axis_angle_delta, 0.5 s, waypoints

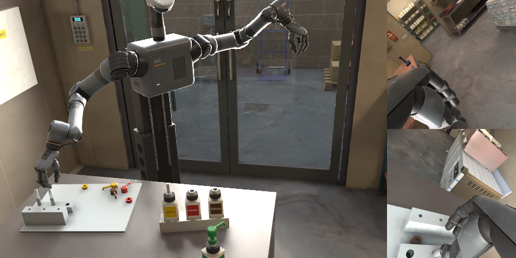R 187 -657 1027, 1 1 -100, 40 -92 0, 25, tips 17 26 123, 25 67 125, 6 68 125, -13 40 66. L 426 538 1379, 0 0 -100, -90 -44 0, 5, tips 17 -36 124, 24 -57 125, 6 -57 125, -13 -40 67. Base. Camera 1710 -929 1906, -76 49 -43, 57 82 -7

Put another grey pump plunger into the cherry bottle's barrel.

right position: -1.6 -1.4 -0.6; rotation: 0.02 0.09 -1.00 2.8; gripper: 2.5; thumb: 0.0 0.0 0.0; index: 0.0 0.0 0.0; middle: 0.0 0.0 0.0; ring: 0.0 0.0 0.0
left position: 0.0 0.0 0.0; rotation: 0.98 -0.01 0.17 0.4; gripper: 0.5; thumb: 0.0 0.0 0.0; index: 0.0 0.0 0.0; middle: 0.0 0.0 0.0; ring: 0.0 0.0 0.0
base: 0.0 0.0 0.0
